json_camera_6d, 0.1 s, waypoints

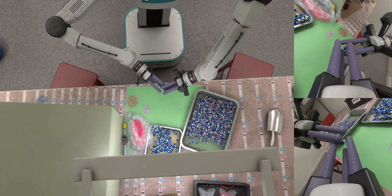R 81 -55 1305, 76 65 7, -62 74 -26, 30. L 91 -44 1287, -80 36 48, -58 -65 -48, 20. Camera 2159, 0 -18 -98
{"right": {"position": [0.081, -0.055, 1.305], "rotation": [0.215, -0.153, -0.965, -0.618, 0.744, -0.255], "gripper": 0.030}, "left": {"position": [0.091, -0.044, 1.287], "rotation": [-0.140, 0.666, -0.733, -0.581, -0.655, -0.484], "gripper": 0.020}}

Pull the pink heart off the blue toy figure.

{"right": {"position": [0.081, -0.055, 1.304], "rotation": [0.216, -0.153, -0.964, -0.617, 0.744, -0.256], "gripper": 0.025}, "left": {"position": [0.092, -0.043, 1.287], "rotation": [-0.140, 0.666, -0.733, -0.581, -0.655, -0.484], "gripper": 0.018}}
